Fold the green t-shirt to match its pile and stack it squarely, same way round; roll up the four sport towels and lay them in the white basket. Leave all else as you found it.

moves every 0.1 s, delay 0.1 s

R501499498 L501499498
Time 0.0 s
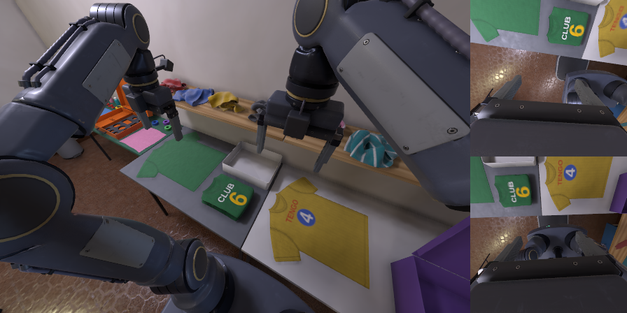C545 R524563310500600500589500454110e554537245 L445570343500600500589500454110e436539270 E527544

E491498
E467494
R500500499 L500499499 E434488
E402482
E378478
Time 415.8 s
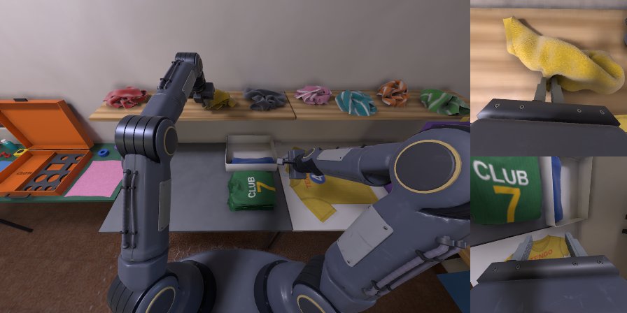C548 R553643361489581557500443582066e558538274 L463599416505588547599500490009e452557310 E500548

L498502499500500500495
hold
hold
L499502499
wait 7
L498493496
L496486492501500500500
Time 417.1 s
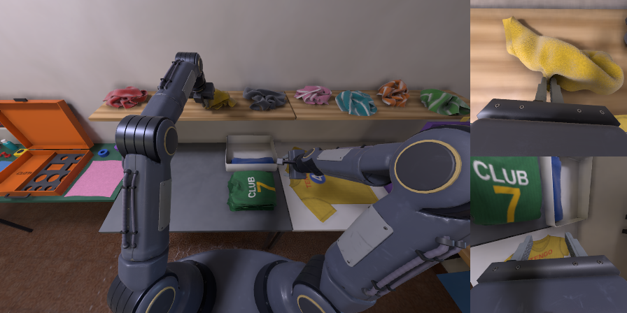C548 R553643361489581557500443582066e558538274 L463598416505588547599500489007e452557310 E500548

L493475487503500500500
L492467483504499500500
L492463482504499500500
L492465482504499500500
L491463483505499499500
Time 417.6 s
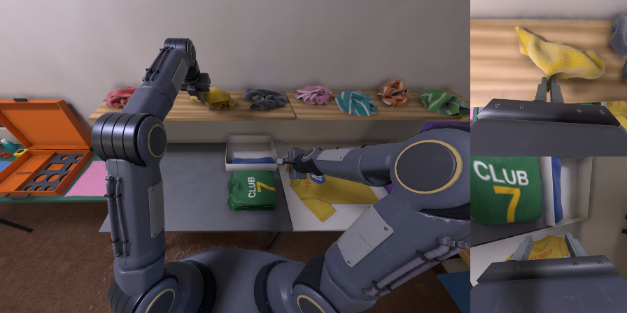C548 R553643361489581557500443582066e558538274 L459583408505585552599501490007e449548300 E500548

L491462483506499499500
L490460483507499500500
L490458483507499500500
L490459483507498499500
L489461483507498499500
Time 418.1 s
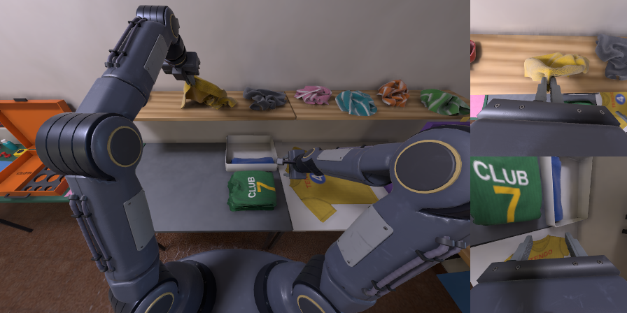C548 R553643361489581557500443582066e558538274 L455564401505579561600501492007e445543291 E500548

L489464481507499500500
L489468480507499500500
L489474478507498500500
L489481476507498500500
L489487471505498500500
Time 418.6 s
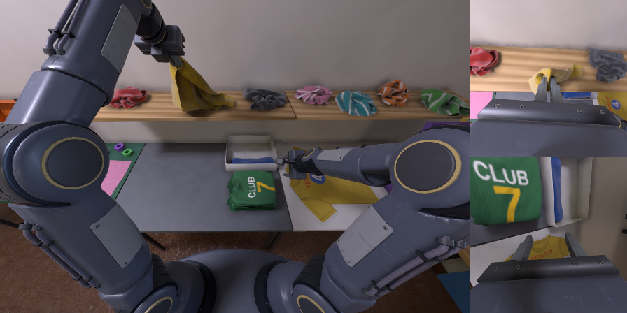C548 R553643361489581557500443582066e558538274 L449546391503570571600501494007e439538278 E500548

L488491465
L488493461500498500500
L489495459
L491497461499498500500
L492500465498498500500
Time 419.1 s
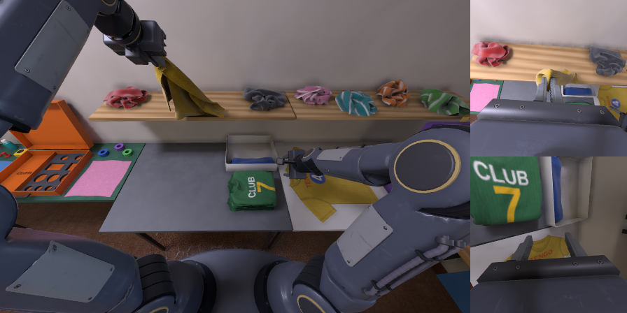C548 R553643361489581557500443582066e558538275 L442541370501567574600501497007e423537258 E500548

L493508469496499500500
L495518473494500500500
L496530475493500500500
L497537478493499500500
L498535483494499500500
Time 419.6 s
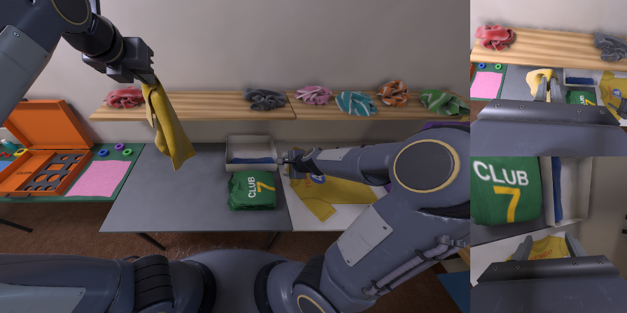C548 R553643361489581557500443582066e558538275 L439549357501573569600501498007e413540251 E500548

L499527489496500500500
L501515494
L500504497499500500500
L500499498
hold
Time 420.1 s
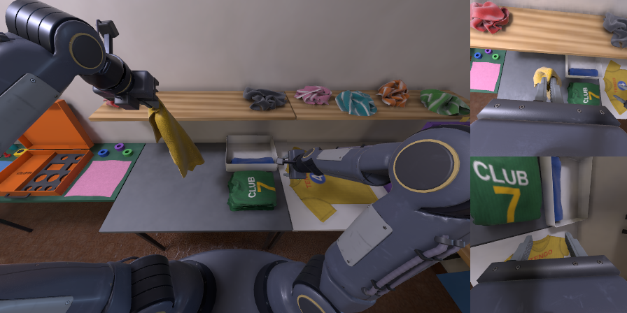C548 R553643361489581557500443582066e558538275 L439561352501577564600501498007e408543248 E500548

hold
hold
L501499499
hold
hold
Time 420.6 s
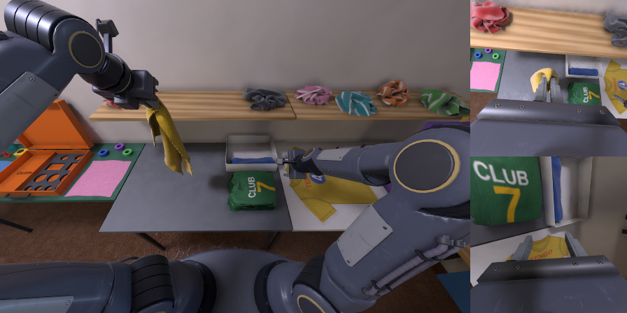C548 R553643361489581557500443582066e558538275 L439561352501577564600501498007e408543248 E500548

hold
L500500499
hold
hold
hold
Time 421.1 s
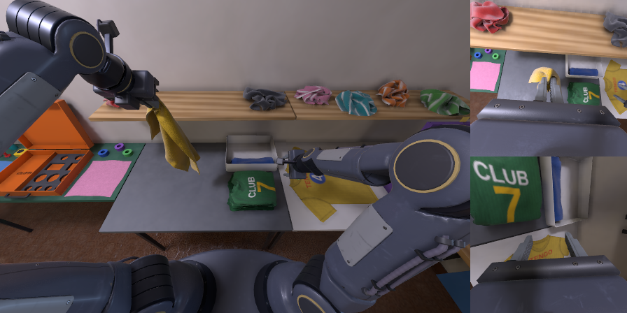C548 R553643361489581557500443582066e558538275 L439561352501577564600501498007e408543248 E500548

hold
hold
hold
hold
hold
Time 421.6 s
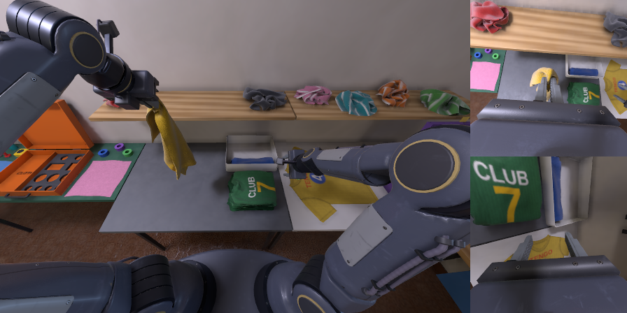C548 R553643361489581557500443582066e558538275 L439561352501577564600501498007e408543248 E500548

hold
hold
hold
hold
hold
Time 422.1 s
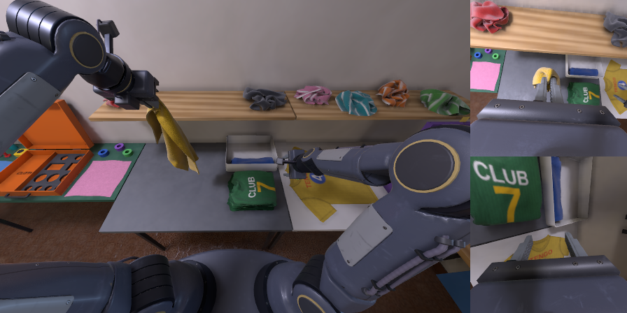C548 R553643361489581557500443582066e558538275 L439561352501577564600501498007e408543248 E500548

hold
hold
hold
hold
hold
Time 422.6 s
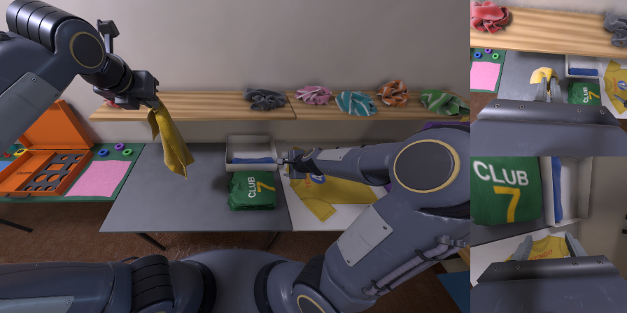C548 R553643361489581557500443582066e558538275 L439561352501577564600501498007e408543248 E500548

hold
hold
hold
hold
hold
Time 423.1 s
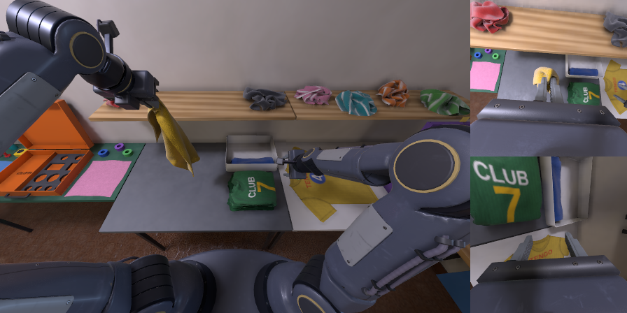C548 R553643361489581557500443582066e558538275 L439561352501577564600501498007e408543248 E500548

hold
hold
hold
hold
hold
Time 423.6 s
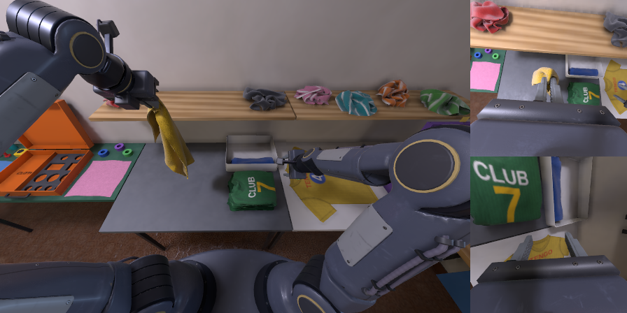C548 R553643361489581557500443582066e558538275 L439561352501577564600501498007e408543248 E500548

hold
hold
hold
hold
hold
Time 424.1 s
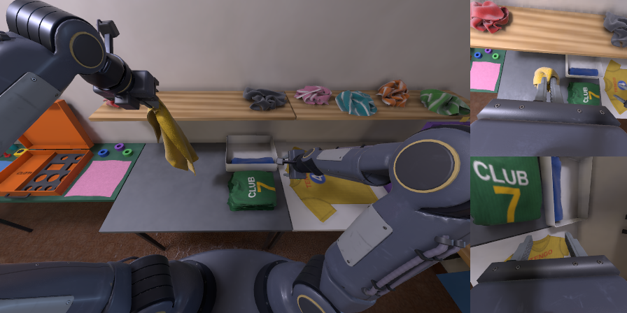C548 R553643361489581557500443582066e558538275 L439561352501577564600501498007e408543248 E500548

hold
hold
hold
hold
hold
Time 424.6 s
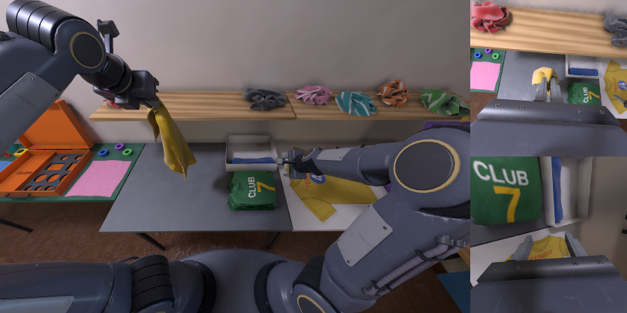C548 R553643361489581557500443582066e558538275 L439561352501577564600501498007e408543248 E500548

hold
hold
hold
hold
hold
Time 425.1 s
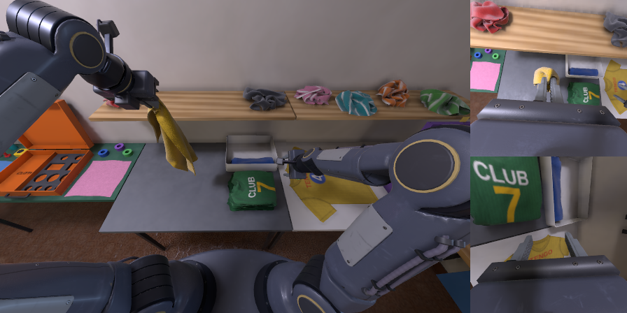C548 R553643361489581557500443582066e558538275 L439561352501577564600501498007e408543248 E500548

hold
hold
hold
hold
hold
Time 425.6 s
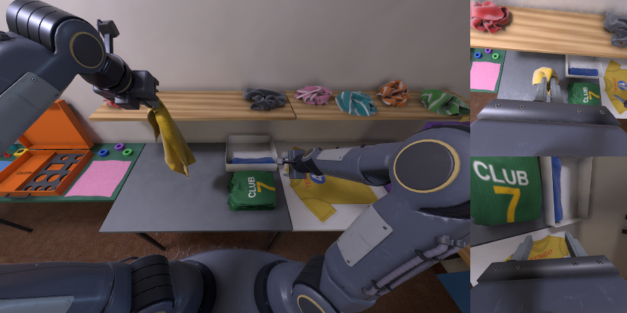C548 R553643361489581557500443582066e558538275 L439561352501577564600501498007e408543248 E500548

hold
hold
hold
hold
hold
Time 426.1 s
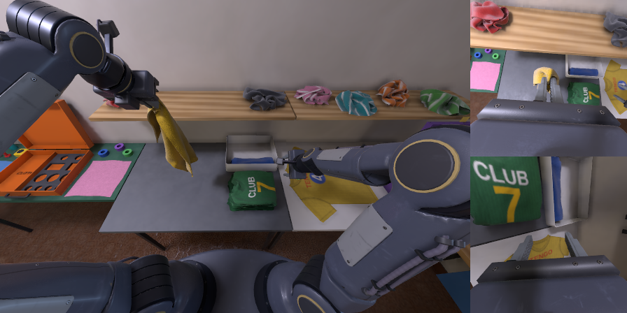C548 R553643361489581557500443582066e558538275 L439561352501577564600501498007e408543248 E500548

hold
hold
hold
hold
hold
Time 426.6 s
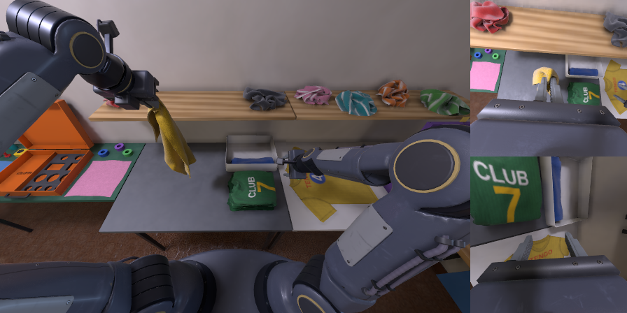C548 R553643361489581557500443582066e558538275 L439561352501577564600501498007e408543248 E500548

hold
hold
hold
hold
hold
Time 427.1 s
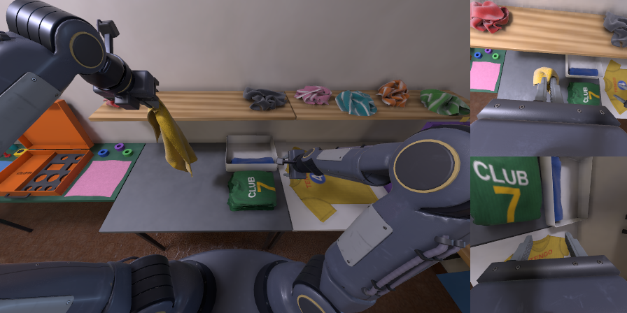C548 R553643361489581557500443582066e558538275 L439561352501577564600501498007e408543248 E500548

hold
hold
hold
hold
hold
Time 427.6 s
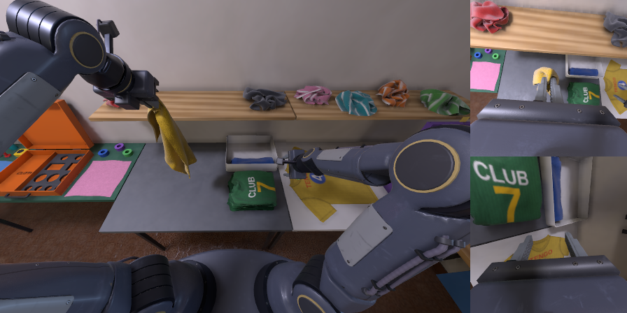C548 R553643361489581557500443582066e558538275 L439561352501577564600501498007e408543248 E500548

hold
hold
hold
hold
hold
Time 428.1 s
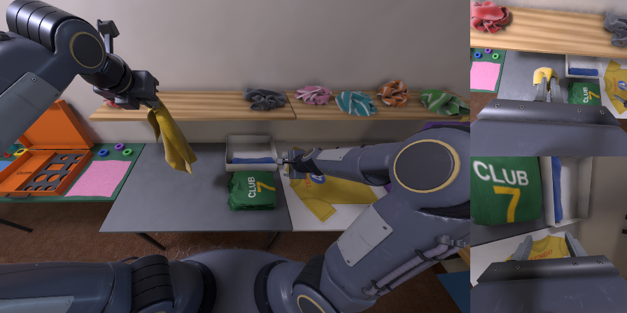C548 R553643361489581557500443582066e558538275 L439561352501577564600501498007e408543248 E500548

hold
hold
hold
hold
hold
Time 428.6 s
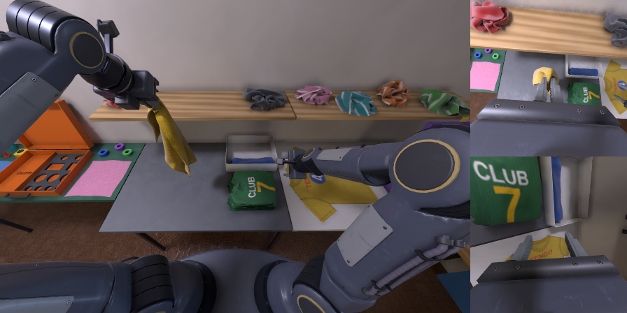C548 R553643361489581557500443582066e558538275 L439561352501577564600501498007e408543248 E500548

hold
hold
hold
hold
hold
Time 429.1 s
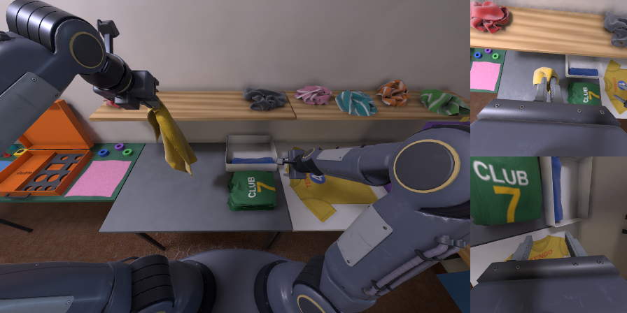C548 R553643361489581557500443582066e558538275 L439561352501577564600501498007e408543248 E500548

hold
hold
hold
hold
hold
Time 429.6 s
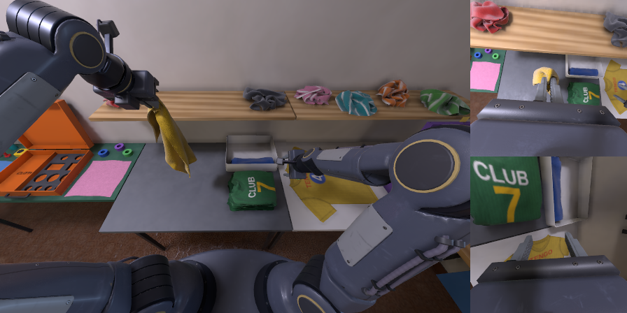C548 R553643361489581557500443582066e558538275 L439561352501577564600501498007e408543248 E500548

hold
hold
hold
hold
hold
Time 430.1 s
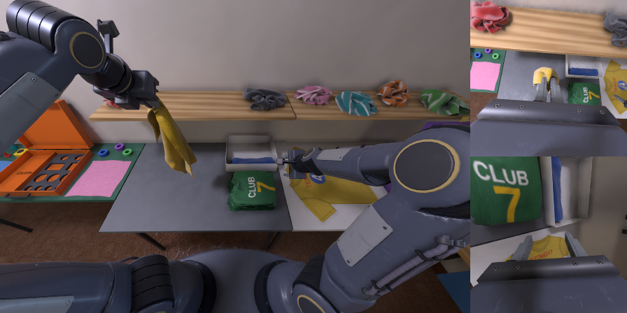C548 R553643361489581557500443582066e558538275 L439561352501577564600501498007e408543248 E500548

hold
hold
hold
hold
hold
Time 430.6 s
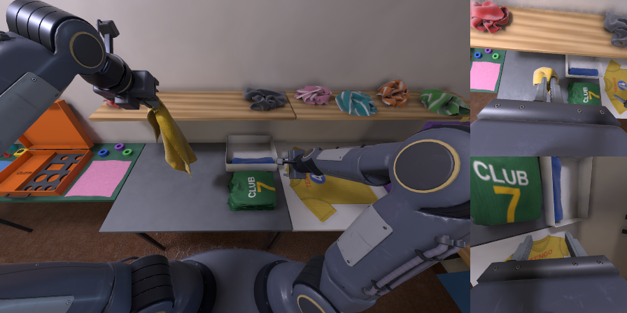C548 R553643361489581557500443582066e558538275 L439561352501577564600501498007e408543248 E500548

hold
L501500500499496499500
L501502501497492498500
L501504503495488497500
L500505503494485496500
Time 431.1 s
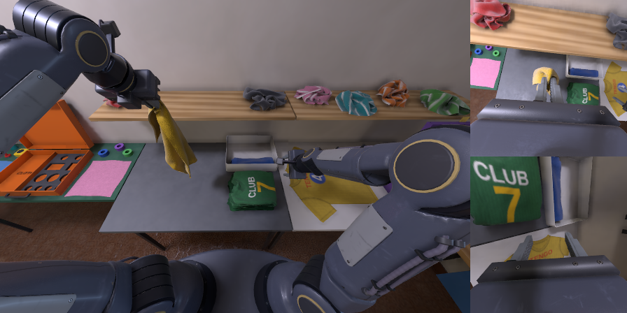C548 R553643361489581557500443582066e558538275 L439562353497579561600499506007e412541250 E500548

L500505503493484496500
L500505503493484496500
L501506503493484496500
L500506503493484496500
L501507503493483496500
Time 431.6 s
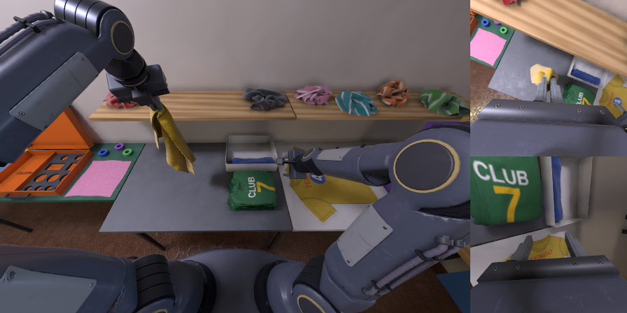C548 R553643361489581557500443582066e558538275 L439565355488586549594494533007e420538256 E500548

L501507503493483496500e526495516
L501507503493483496500
L501505502493484496500
L500506503493484496500
L500507503493484496500
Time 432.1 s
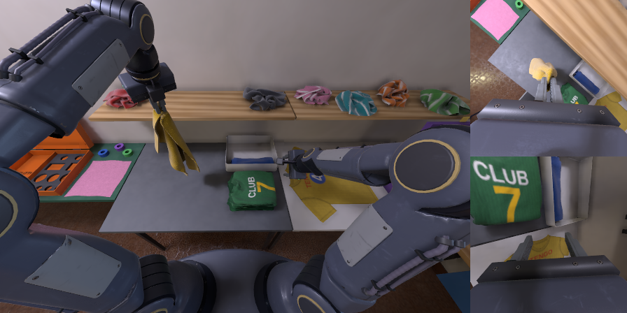C548 R553643361489581557500443582066e558538274 L440569357482593532579494561007e433536265 E500548

L500507503493483496500
L500507502493483496500
L500507502494484496500
L500507503496483496500
L500506504498482497500
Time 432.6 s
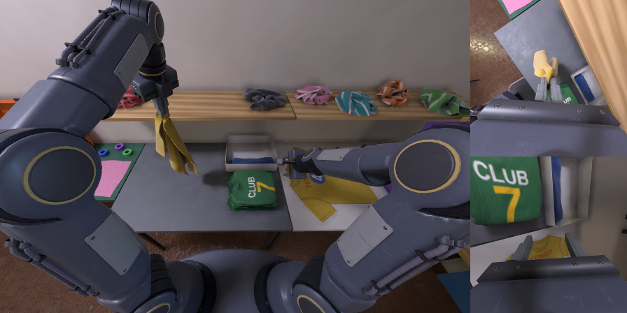C548 R553643361489581557500443582066e558538274 L440574359483598513554499584007e443538278 E500548

L500506504499482497500
L500507504500482497500
L500507504501482497500
L500507504501482496500
L500507505500482496500
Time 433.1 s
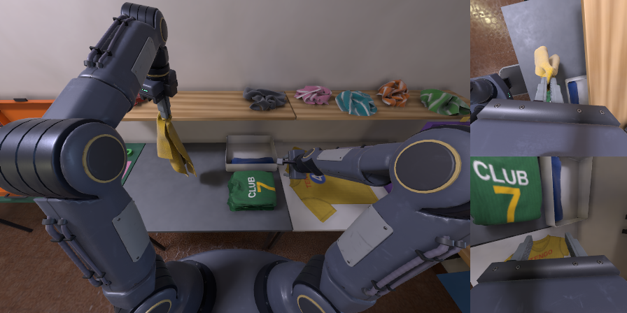C548 R553643361489581557500443582066e558538274 L440578362486599506523497597007e446539283 E500548

L500507505500482497500
L500507505500482497500
L501508504501482497500
L500508504501482497500
L500507504500482496500
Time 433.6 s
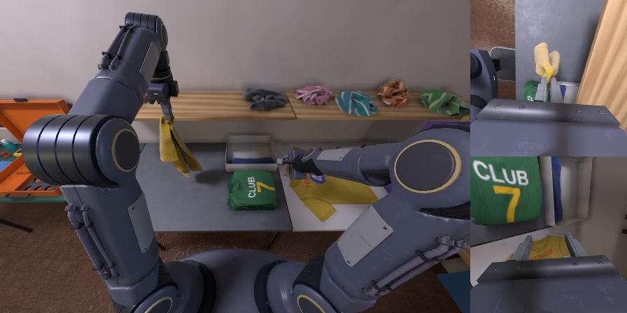C548 R553643361489581557500443582066e558538274 L440582365490599502492497600007e448541287 E500548

L500508505500482496500
L500508505500482497500
L501508504501482497500
L501508504501482497500
L500508504500483497500
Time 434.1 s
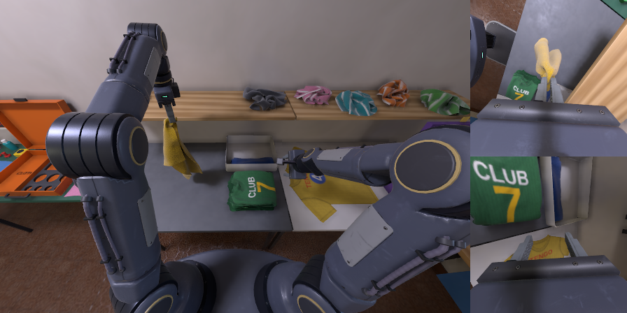C548 R553643361489581557500443582066e558538274 L441586368496600500459498591007e449543291 E500548

L500507504500485497500
L500504503500490498500
L500501500500495499500
L500500499
hold
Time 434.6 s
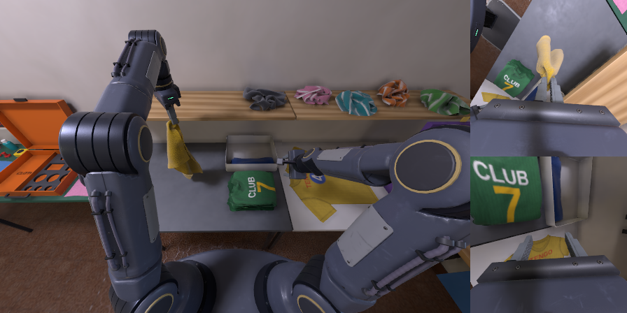C548 R553643361489581557500443582066e558538274 L441590371500600500440500580007e449545294 E500548

hold
hold
hold
L500499499500499500500
hold
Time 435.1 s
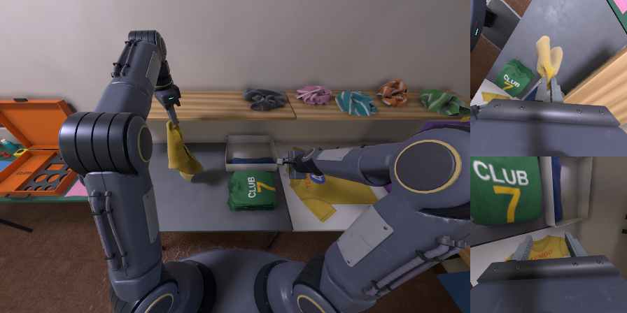C548 R553643361489581557500443582066e558538274 L441590371500600500440500580007e449545294 E500548

hold
hold
hold
hold
hold
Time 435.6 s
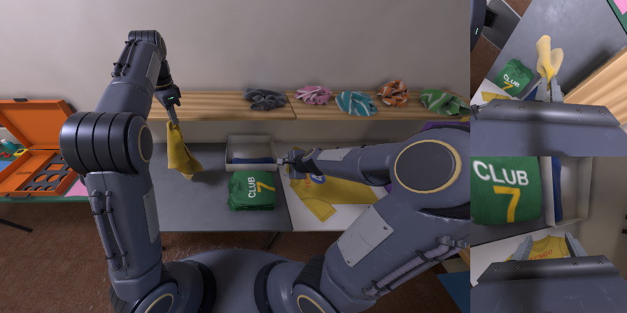C548 R553643361489581557500443582066e558538274 L441590371500600500439500580007e449545294 E500548

hold
hold
hold
hold
hold
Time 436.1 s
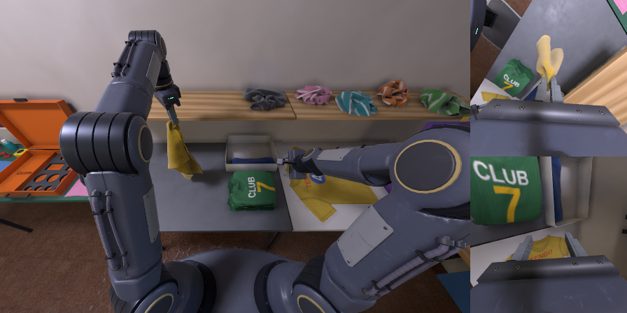C548 R553643361489581557500443582066e558538274 L441590371500600500439500580007e449545294 E500548

hold
hold
hold
hold
hold
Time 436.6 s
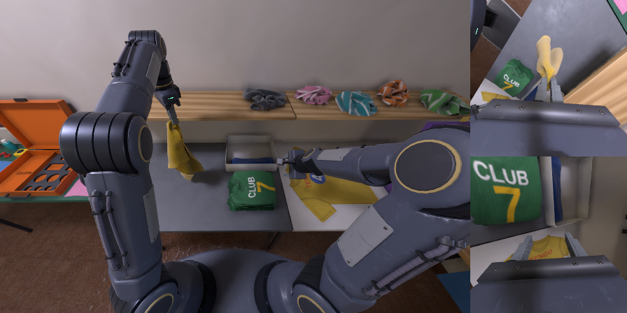C548 R553643361489581557500443582066e558538274 L441590371500600500439500580007e449545294 E500548

hold
hold
L494504494
L488509490
L481515485
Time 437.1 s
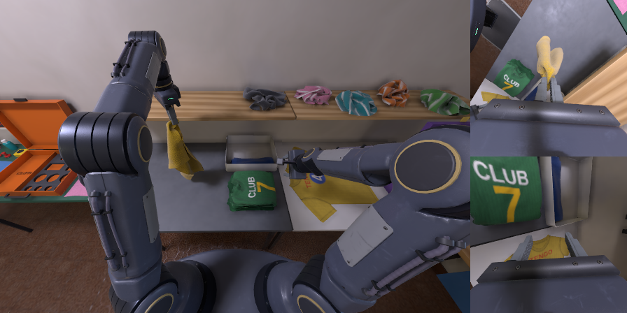C548 R553643361489581557500443582066e558538274 L439591369500600500439500580007e448543292 E500548

L476520482
L475522480
L475523480
L477524482
L477525482
